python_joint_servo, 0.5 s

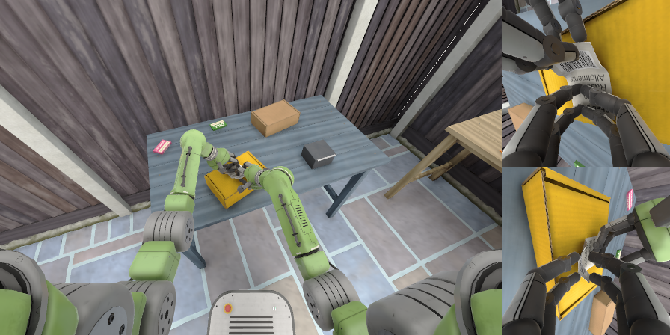R joints -18 -23 59 68 37 -69 -7, 576 33 901, 58 46 -67, 49 45 74, 13, tips 19 -17 146, 18 12 146, -18 12 146, -18 -17 148. L joints 0 10 51 36 60 -101 -35, 637 81 871, 22 -48 -85, -35 78 -53, 0, tips 19 -2 144, 18 -12 149, -18 -10 149, -18 0 143. Torso joints 712. Base. Head 0 52. Camera 106 1 1552, 61 0 -79, 0 -100 0
right.servo_j([-0.316, -0.401, 1.030, 1.188, 0.640, -1.208, -0.121])
right.gripper.move(0.013)
right.move_thumb(0.019, -0.017, 0.146)
right.move_index(0.018, 0.012, 0.146)
right.move_middle(-0.018, 0.012, 0.146)
right.move_ring(-0.018, -0.017, 0.148)
left.servo_j([0.005, 0.177, 0.884, 0.636, 1.046, -1.758, -0.607])
left.gripper.move(0.000)
left.move_thumb(0.019, -0.002, 0.144)
left.move_index(0.018, -0.012, 0.149)
left.move_middle(-0.018, -0.010, 0.149)
left.move_ring(-0.018, 0.000, 0.143)
torso.move(0.712)
base.move(0.000, 0.000, 0.000)
head.move(-0.001, 0.908)

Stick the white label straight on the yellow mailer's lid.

right.servo_j([-0.314, -0.404, 1.038, 1.191, 0.642, -1.222, -0.114])
right.gripper.move(0.016)
right.move_thumb(0.019, -0.018, 0.146)
right.move_index(0.018, 0.017, 0.147)
right.move_middle(-0.018, 0.017, 0.147)
right.move_ring(-0.018, -0.017, 0.147)
left.servo_j([0.003, 0.190, 0.853, 0.622, 1.030, -1.737, -0.623])
left.move_thumb(0.018, -0.003, 0.144)
left.move_index(0.018, 0.005, 0.142)
left.move_middle(-0.018, 0.004, 0.143)
